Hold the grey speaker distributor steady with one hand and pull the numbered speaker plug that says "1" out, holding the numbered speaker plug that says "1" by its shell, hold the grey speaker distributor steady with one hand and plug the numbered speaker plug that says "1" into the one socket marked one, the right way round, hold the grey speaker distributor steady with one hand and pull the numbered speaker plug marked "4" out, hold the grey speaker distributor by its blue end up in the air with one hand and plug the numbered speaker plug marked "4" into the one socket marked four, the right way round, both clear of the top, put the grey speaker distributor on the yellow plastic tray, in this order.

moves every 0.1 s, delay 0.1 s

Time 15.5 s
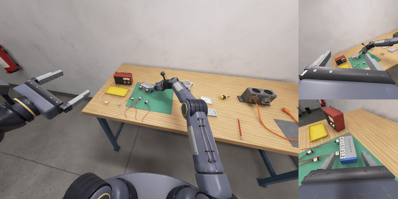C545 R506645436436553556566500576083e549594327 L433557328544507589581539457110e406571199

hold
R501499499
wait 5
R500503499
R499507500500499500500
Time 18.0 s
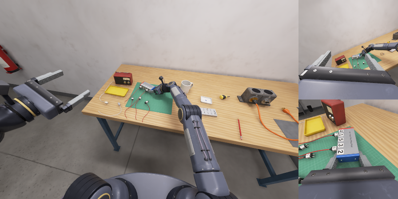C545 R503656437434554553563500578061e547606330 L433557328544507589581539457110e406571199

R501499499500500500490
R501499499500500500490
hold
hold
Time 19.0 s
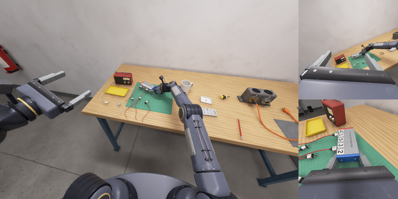C545 R503654436434553553563500578061e548603329 L433559330544510589581538456100e407569200

R505454491 L504537525486498503460
R504453490500499500500 L504540527485498503460
R505454490e499471490 L505540527486498503460
R506457489e499472490 L508538525486498503465
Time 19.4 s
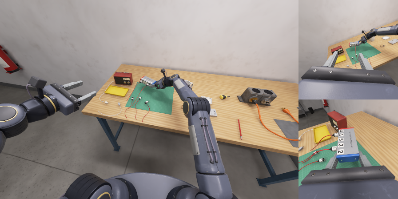C545 R505637433434553553563500578061e549589325 L434574340541528587581532451059e409557211

R508463484500499501500 L511536523486498503500
R511469477 L515536523487498503500
R516481467500498500500 L519534521488498502500
R518491460500497500500 L522531518488498502500
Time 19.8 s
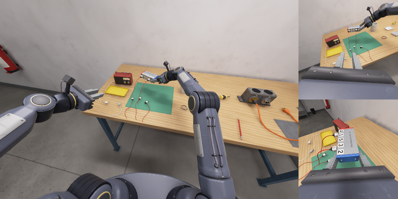C545 R508621427433553552562500578061e551575319 L439591351538546580581525447024e413546228

R520497454500497500500 L527529516489498502500
R522501452500497500500 L531528516490498502500
R523502451500497500500 L534526514490498502500
R522502452500497501500 L536524513491499502500
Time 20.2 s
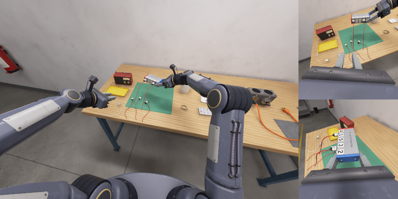C545 R516619409432553550559500581061e561559306 L450604359534560572582518446024e418539245

R522502451500497501500 L538524513491499502500
R521503453500496500500 L538524512491498502500
R519508459 L539524512491498501500
R517514466500498500500 L539524512491499501500e525499543
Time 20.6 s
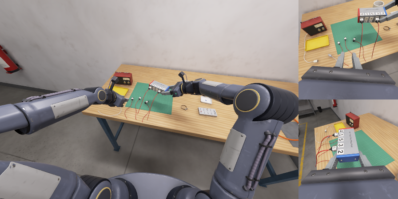C545 R525621389430553547556500583061e570550293 L465614365531571564582514445024e422537262

R512523479 L538524512491499502500e536499539
R509530488 L539524512491499502500e544500537
R507536496500499500500 L537524513491498502500e546503534
R505539500 L538523512491498502500e549506531
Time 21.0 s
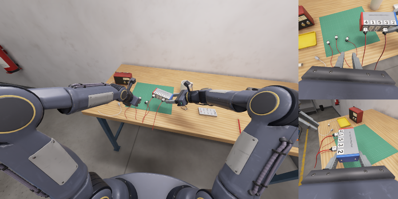C545 R530630379429553546554500584061e575550290 L481625371528580554583508445024e435537279

R504539502 L538523511491498501500e551510528
R504535502500500501500 L536522511492499501500e550513525
R503527501 L532520510493499501500e545514521
R502517500 L526516508494499501500e538514516
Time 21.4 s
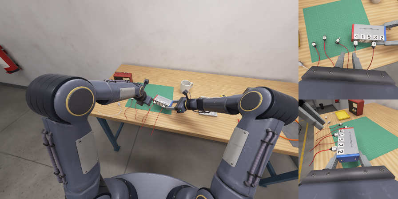C545 R532644379429553545554500584061e578558299 L495634375525586544584503446024e456541291

R500507499 L518510505496500501500e527511511
R500501499 L510505502498500500500e516507506
L503502500499500500500
hold
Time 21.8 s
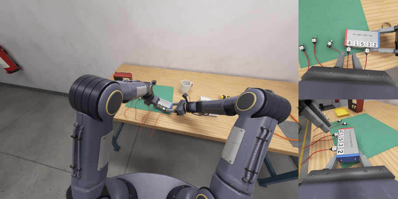C545 R533651380428553545554500584061e579561301 L505641379523590537585500447024e468545295

hold
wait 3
R498498500 L499498499
hold
R498499499
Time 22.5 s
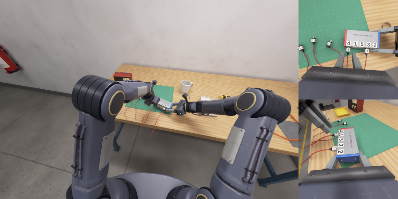C545 R533651380428553545554500584061e579561301 L506641379523590537585500447024e469545295

R499499499
hold
hold
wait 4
R499502499 L499506500e505503503
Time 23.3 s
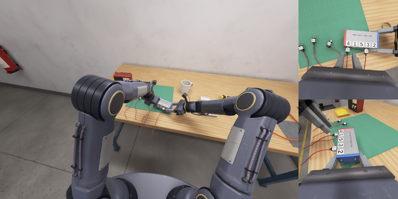C545 R533651380428553545554500584061e579561302 L506641379523590537585500447024e469545295

R499506499 L499514501500499500500e511506506
R500509499 L500521503e514510509
R500509499 L501524504e514512512
R500508499 L502523505e512513513
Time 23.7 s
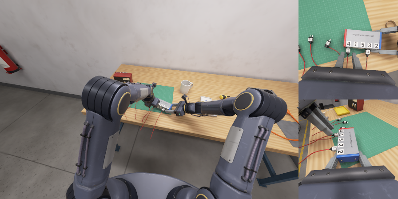C545 R533654380428553545554500584061e580562303 L506647380523590537585500447024e472547297

R499504499 L503517505
R499501499 L502511504
R499499499 L501507502
hold
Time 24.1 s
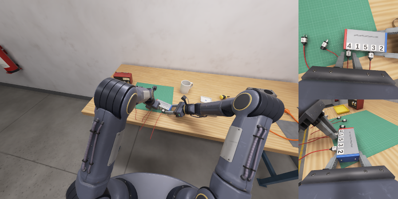C545 R533656380428553545554500584061e580564304 L507654382523590537585500447024e476552302

hold
hold
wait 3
L500498500500499500500
L500498500501499500476
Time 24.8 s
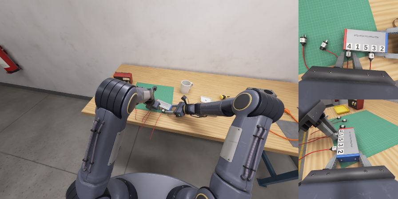C545 R533656380428553545554500584061e580564304 L507655382523590537585500447024e476552302

hold
hold
hold
hold
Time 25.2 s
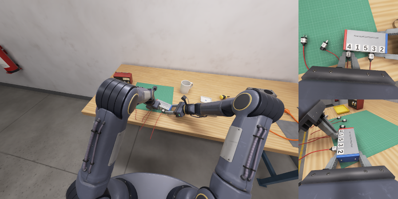C545 R533656380428553545554500584061e580564304 L507654383522590538585501448014e477552302

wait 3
R500499500 L499499498
R500499500500501500500 L498499496
L496499493
R501499501501503499500e496499501 L494499491
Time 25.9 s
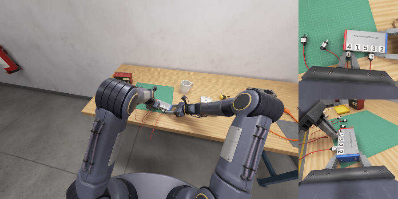C545 R532656380428553545553501585061e580564304 L507654382522590538586501448014e477552301

Re496499501 L493499489499500500500
L494499489
R501499501500502500500 L499499491
L505500494
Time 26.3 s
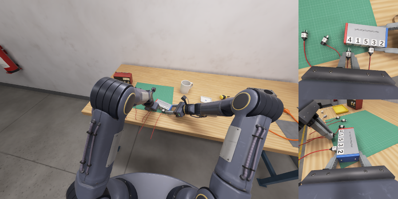C545 R533656380430553547555499583061e579563304 L505654379522590538586500448014e475550300

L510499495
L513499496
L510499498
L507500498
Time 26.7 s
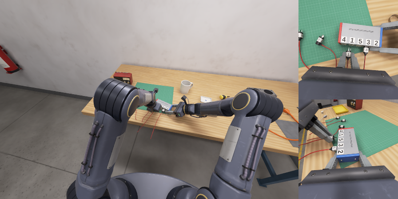C545 R533656380429553547555500583061e579563304 L510654377522590538586500448014e477550298

hold
hold
hold
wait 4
L500499500498501501500
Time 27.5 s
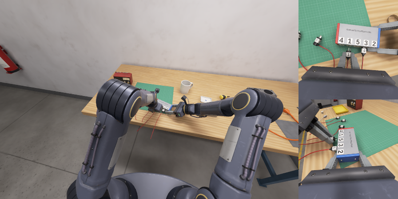C545 R533656380429553547555500584061e579563304 L511654377522590538586500448014e479550298

L500499501495501503500
L500499501494501504500
L500499500494501504500
hold
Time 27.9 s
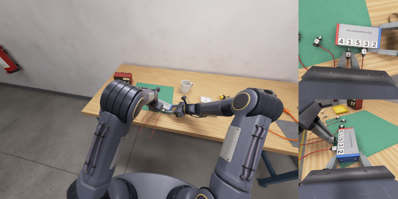C545 R533656380429553547555500583061e579563304 L511654377520592533585500447014e481552299

hold
hold
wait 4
L500499500
L500499500500499500500
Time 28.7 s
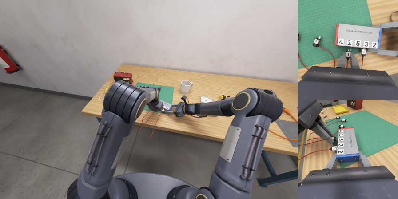C545 R533656380429553547555500583061e579563304 L511654377518594529585500447014e482553299

L501500501
L501500502
L501499502
R499499499 L501498502
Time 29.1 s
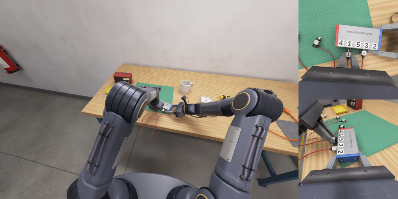C545 R533656380429553547555500583061e579563304 L512655378517594529585500448014e483553300

R498499498500499500500 L501499502
R498499497500498500500 L501499502
hold
R497499497
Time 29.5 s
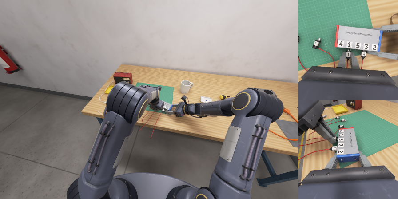C545 R533656380430553547555500583061e579563304 L512654379517594529585500447014e483554300

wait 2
R496499495500496500500 L501499502
R495499494500495500500 L502499504
R494499493500494501500 L503499505502499499500
R493500492500493501500 L504499506
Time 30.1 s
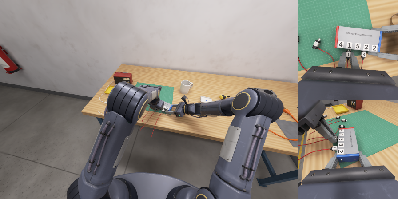C545 R533656380429553546555500584061e579563304 L512654379517594528585500447014e484554300

L504499506502500499500
hold
hold
L502499503
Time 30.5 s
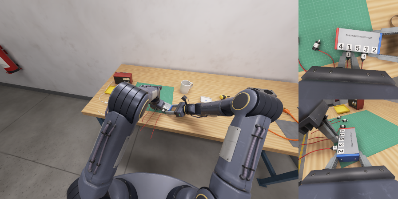C545 R533656380428553545553500585061e579564304 L513655380517594529585500447014e484555301

R495499496500497500500 L501499502
R497499499500500500500 L500499501501499500500
R498499501500501500500 L499499499500499500500
R500499502500502500500 L499499497
R500499502501503500500
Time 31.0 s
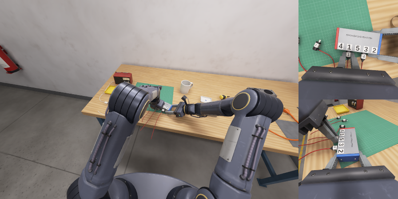C545 R533656380428553545554500584061e579564304 L513655380517594529585501448014e484555301

hold
hold
hold
L499499497499501500510
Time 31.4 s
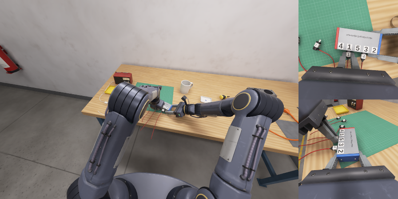C545 R533656380429553546555500584061e580564304 L513654380517594530586501448014e484555300

L499499497499501500509
hold
L500499497
hold
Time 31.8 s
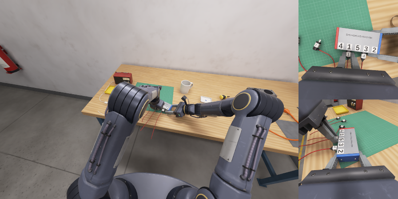C545 R533656380429553547555500583061e580564304 L513655380517594529585501448022e484555301

hold
R500499500500500500500
hold
hold
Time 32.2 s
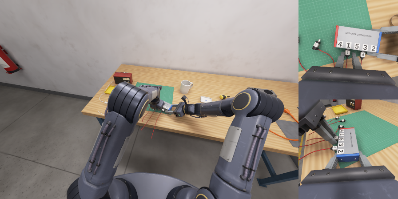C545 R533656381430553548556500583061e579563304 L513654380517594529585501447023e484555300

hold
L498495498
L498490496
L499485493501500499500
L502483490502501499500
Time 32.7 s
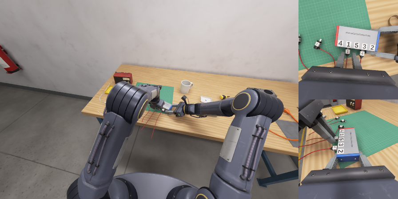C545 R533656381430553547556500583061e579564304 L512652379517594529585500447023e483554299

L510487486504502497500
L517495483506503496500e504492484
L518502484505503496500e509497487
L514507490504503497500
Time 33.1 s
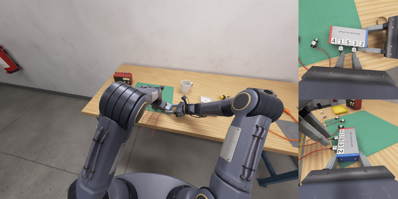C545 R533656381430553548556500583061e580564304 L518648373523591534583500445023e483549293

L509512497
L504514501
L502511503
L500507501
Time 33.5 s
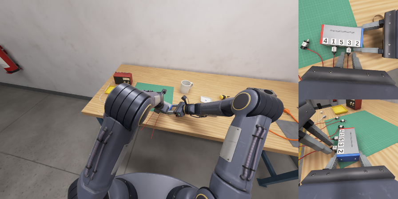C545 R533656381430553547556500583061e579564304 L521653372525590536582500443023e485551293

L500503500
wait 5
L499499499
hold
hold
L500499500
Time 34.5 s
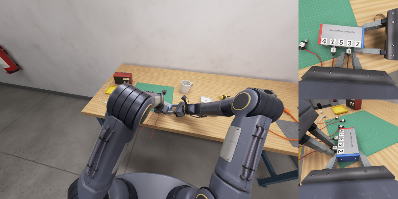C545 R533656381430553548556500583061e579564304 L521655373525590536582500443023e486552295

L500499500501500500477
L500499500
hold
hold
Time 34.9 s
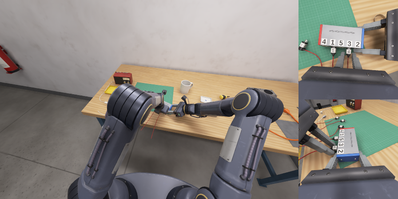C545 R533656381430553548556500583061e579564304 L522655373525590537582500443020e486552295

hold
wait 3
L498499497
R499499500 L497499495
R500499501500501499500 L495499492
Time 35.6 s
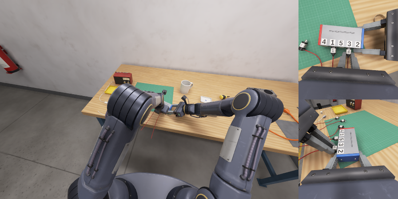C545 R533656381430553547556500583061e579564304 L522655373525590537582500443014e486552294

L493499490
L492498488
L492495490
R500499500 L492489495
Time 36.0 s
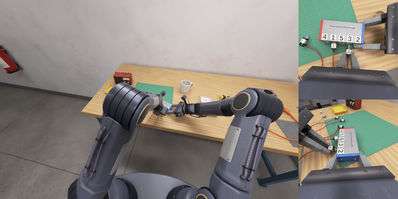C545 R533656381430553548556500583061e579563304 L519654370525590537582500443014e484550293

L490483500
L486484506
R499500499500500500510 L481488511
R499500499500500500507 L476493515
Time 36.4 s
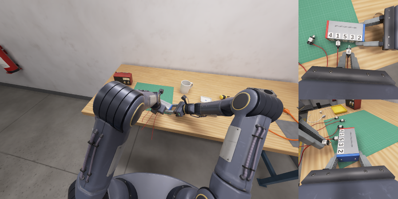C545 R533656381430554548556500583061e579563304 L515649370525590536582500443014e480547291

L475498516
L477503515
L483507512
L491511507
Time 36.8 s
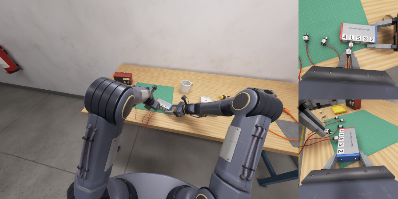C545 R533656381430554548556500583068e579564304 L506648376525590536582500443014e475547295

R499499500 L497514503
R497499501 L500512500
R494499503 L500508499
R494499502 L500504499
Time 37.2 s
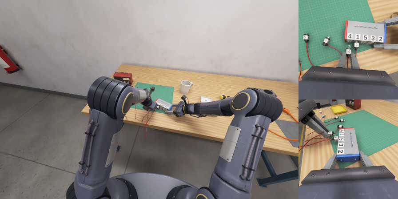C545 R533656382430554548556500583068e579564304 L504653379525590536582500443014e474549300

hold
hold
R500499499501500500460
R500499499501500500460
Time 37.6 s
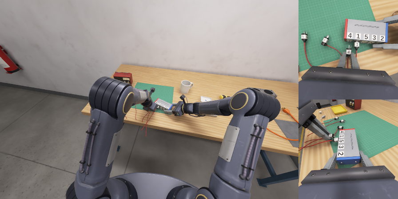C545 R532656382430554548556500583068e578564305 L504655379525590536582500443014e474550300

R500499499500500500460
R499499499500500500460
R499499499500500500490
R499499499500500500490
